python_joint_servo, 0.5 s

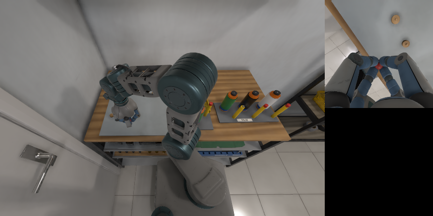R joints -38 -22 -3 127 0 56 132, 333 346 110, 0 1 -100, 30 -95 -1, 11, tips 0 -14 157, 15 0 157, 0 15 158, -15 0 157. Torso joints 545. Base. Head 2 55. Camera 12 166 687, 57 2 -82, 3 -100 0
arm.servo_j([-0.656, -0.386, -0.050, 2.209, -0.005, 0.976, 2.311])
arm.gripper.move(0.011)
arm.move_thumb(0.000, -0.014, 0.157)
arm.move_index(0.015, 0.000, 0.157)
arm.move_middle(0.000, 0.015, 0.158)
arm.move_ring(-0.015, 0.000, 0.157)
torso.move(0.545)
base.move(0.000, 0.000, 0.000)
head.move(0.033, 0.960)

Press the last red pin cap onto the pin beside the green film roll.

arm.servo_j([-0.454, -0.369, -0.382, 2.390, 0.002, 1.135, 2.173])
arm.gripper.move(0.000)
arm.move_thumb(0.000, 0.005, 0.145)
arm.move_index(-0.014, 0.000, 0.138)
arm.move_middle(0.000, -0.015, 0.138)
arm.move_ring(0.012, 0.000, 0.139)
